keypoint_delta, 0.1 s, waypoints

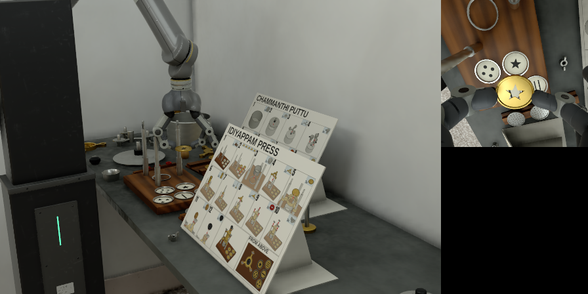R -122 505 1698, -1 100 0, 99 1 14, 40, tips 0 -33 158, 30 95 176, 0 31 161, -30 95 176. Base. Camera 1437, -1 29 96, 100 3 0

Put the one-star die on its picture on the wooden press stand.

R500571501515501501486500498t500507497i500500500m500488495r500500500 B500500500
